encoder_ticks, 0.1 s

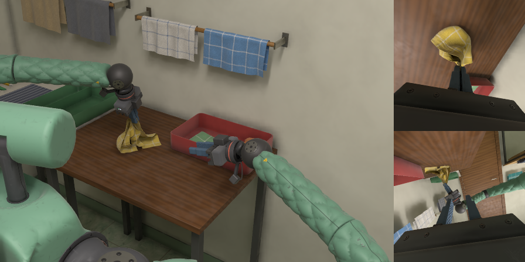R joints 85 59 -80 123 -37 33 -53, 640 -52 186, 0 97 -24, -100 0 0, 30. L joints 121 57 -113 116 -93 77 -24, 753 299 132, 35 4 -94, 93 14 35, 2. Torso joints 455. Camera -357 -710 903, 73 48 -48, 56 -83 2
3018,2714,1139,3446,1623,2422,1439,30,3420,2698,764,3365,991,2919,1776,2,455

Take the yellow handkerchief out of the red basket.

3017,2714,1139,3446,1623,2422,1439,30,3407,2730,755,3422,910,2875,1775,3,456
